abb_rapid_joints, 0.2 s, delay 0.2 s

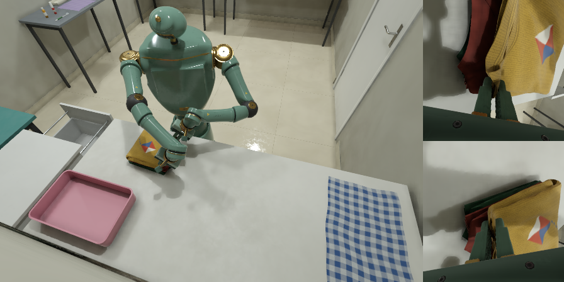R joints 99 -8 -117 40 149 -134 -63, 552 -105 66, -28 -50 -82, -30 -76 57, 9. L joints 70 25 -74 112 96 -79 83, 406 -48 69, -5 -58 -81, -31 -77 57, 8. Torso joints 263. Base. Camera 1152 134 964, -63 1 -78, 6 100 -3
T_ROB_R: MoveAbsJ [98.8,-7.5,-116.6,39.8,149.3,-133.9,-63.0], vmax, fine, tool0;
T_ROB_R: g_MoveTo 8.7;
T_ROB_L: MoveAbsJ [69.6,25.3,-74.3,112.2,95.6,-78.8,83.0], vmax, fine, tool0;
T_ROB_L: g_MoveTo 7.9;
Set_torso [262.5];
Set_base [0.0,0.0,0.0];

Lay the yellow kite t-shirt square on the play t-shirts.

T_ROB_R: MoveAbsJ [97.8,-8.7,-116.5,37.5,148.2,-133.7,-64.0], vmax, fine, tool0;
T_ROB_R: g_MoveTo 4.2;
T_ROB_L: MoveAbsJ [68.1,25.4,-73.3,111.5,95.7,-79.3,81.8], vmax, fine, tool0;
T_ROB_L: g_MoveTo 4.9;
Set_torso [261.3];
Set_base [0.0,-0.1,0.0];
